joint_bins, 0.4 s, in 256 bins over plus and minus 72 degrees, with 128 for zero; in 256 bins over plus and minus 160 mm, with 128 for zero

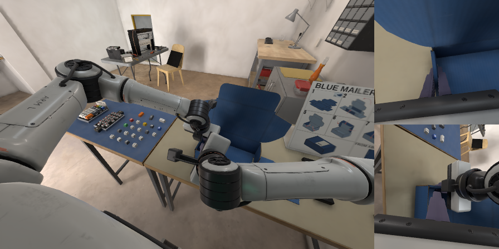R joints 81 7 -93 122 -149 95 26, 431 88 107, 72 26 -65, 69 -16 70, 0. L joints 96 32 -109 106 -114 66 77, 534 112 22, 41 -3 -91, -7 -100 0, 9. Torso joints 317. Base. Camera 147 32 473, 68 29 -67, 40 -92 0

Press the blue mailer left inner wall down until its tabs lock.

125 123 124 120 124 124 129 6 128 128 128 128 128 128 128 15 128 128 128 128
